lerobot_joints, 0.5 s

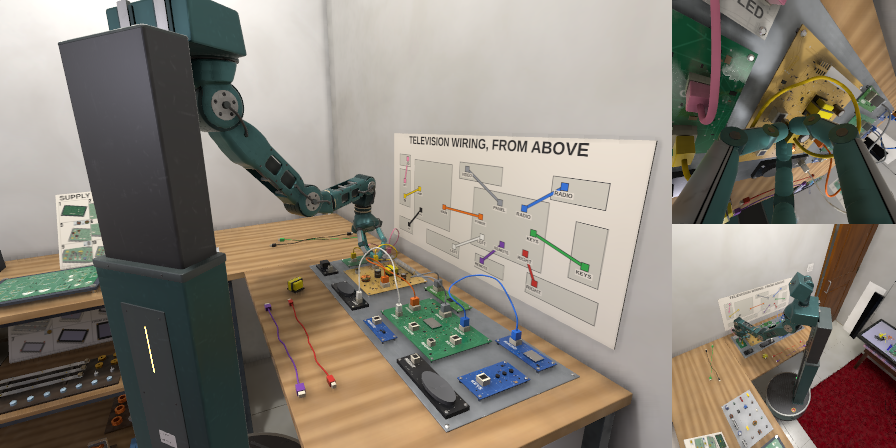R joints 22 38 62 7 -96 114, 518 -233 852, -40 -38 -83, -58 -60 55, 6, tips 0 -4 149, 13 8 151, -13 7 151. Torso joints 700. Base. Camera -535 -575 1294, 87 39 -28, 40 -92 -5
{"j1.pos": 21.8, "j2.pos": 37.6, "j3.pos": 61.5, "j4.pos": 6.7, "j5.pos": -96.0, "j6.pos": 113.8, "grip.pos": 4, "thumb_x.pos": 0.0, "thumb_y.pos": -4.1, "thumb_z.pos": 149.3, "index_x.pos": 13.3, "index_y.pos": 7.7, "index_z.pos": 150.8, "middle_x.pos": -12.8, "middle_y.pos": 7.4, "middle_z.pos": 150.7, "t1.pos": 699.5, "forward.pos": 0.0, "left.pos": 0.0, "turn_left.pos": 0.0}

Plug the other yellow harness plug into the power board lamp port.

{"j1.pos": 22.6, "j2.pos": 36.5, "j3.pos": 63.1, "j4.pos": 8.3, "j5.pos": -95.3, "j6.pos": 113.1, "grip.pos": 10, "thumb_x.pos": 0.0, "thumb_y.pos": -3.5, "thumb_z.pos": 148.9, "index_x.pos": -19.6, "index_y.pos": -10.3, "index_z.pos": 124.4, "middle_x.pos": 19.9, "middle_y.pos": -10.4, "middle_z.pos": 124.3, "t1.pos": 699.5, "forward.pos": -0.1, "left.pos": 0.0, "turn_left.pos": 0.0}
